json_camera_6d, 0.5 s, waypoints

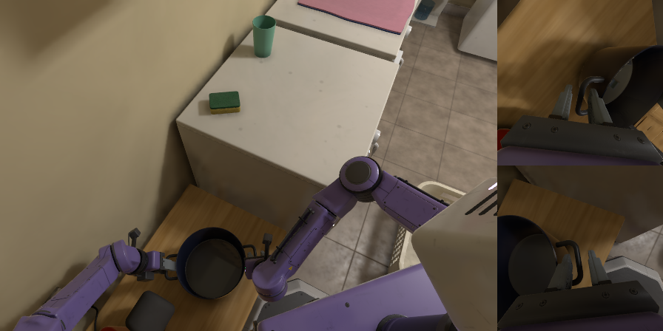R 25 294 898, -13 4 99, 99 -7 14, 32. L -258 323 882, 39 42 82, 91 -31 -27, 32. Camera 1529, 1 -51 -86
{"right": {"position": [0.025, 0.294, 0.898], "rotation": [-0.071, -0.997, 0.027, 0.988, -0.067, 0.137], "gripper": 0.032}, "left": {"position": [-0.258, 0.323, 0.882], "rotation": [-0.147, -0.852, 0.502, 0.911, -0.314, -0.267], "gripper": 0.032}}

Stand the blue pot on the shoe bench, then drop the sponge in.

{"right": {"position": [0.023, 0.261, 0.800], "rotation": [-0.085, -0.996, 0.021, 0.985, -0.081, 0.150], "gripper": 0.032}, "left": {"position": [-0.277, 0.260, 0.811], "rotation": [-0.186, -0.863, 0.469, 0.920, -0.321, -0.227], "gripper": 0.032}}
